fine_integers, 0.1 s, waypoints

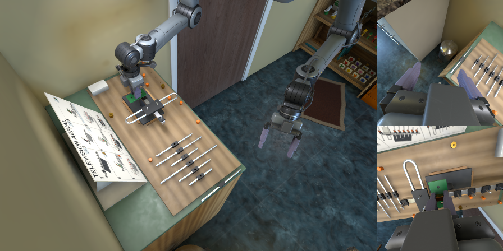R 398 -302 168, 0 -1 -100, -39 -92 0, 19. L 372 297 207, 63 11 -76, 17 -98 0, 94. Base. Camera 881 197 967, -48 -24 -84, -50 87 4
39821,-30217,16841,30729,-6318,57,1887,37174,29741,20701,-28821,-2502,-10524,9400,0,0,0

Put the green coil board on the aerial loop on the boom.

39329,-23699,17144,30812,-6191,-30,10,37199,29712,20767,-28916,-2464,-10429,9400,51,-24,6
